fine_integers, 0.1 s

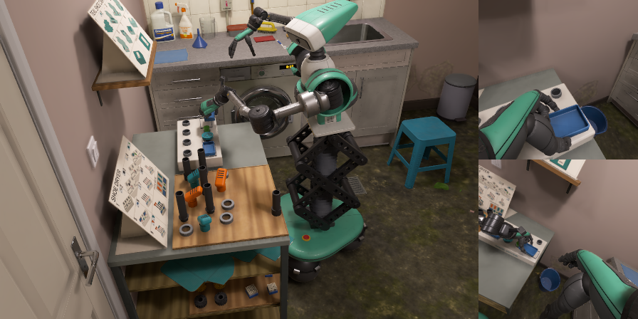R 341 -347 360, 1 20 -98, 100 0 1, 96, tips 15 -12 123, 21 106 124, 4 106 125, -13 107 122, -28 104 102. L 546 -182 121, -1 -47 -88, -100 0 1, 34, tips 15 -12 125, 15 -77 125, 7 -44 64, -10 -42 57, -22 -41 52. Base. Camera 503 1637 1118, -4 -81 -58, -99 9 -6
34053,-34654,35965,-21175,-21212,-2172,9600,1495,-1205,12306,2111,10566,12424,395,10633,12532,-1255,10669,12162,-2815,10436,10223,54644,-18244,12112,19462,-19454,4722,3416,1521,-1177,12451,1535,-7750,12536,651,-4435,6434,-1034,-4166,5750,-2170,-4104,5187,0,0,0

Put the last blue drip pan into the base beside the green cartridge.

34056,-34623,35984,-21168,-21211,-2186,9600,1492,-1200,12307,2113,10562,12425,393,10631,12533,-1256,10666,12164,-2816,10434,10224,56509,-19481,9904,19848,-19232,4952,1869,1583,-1991,12407,1598,-7106,12454,653,-4443,6435,-1053,-4184,5739,-2119,-4064,5204,-14,12,3
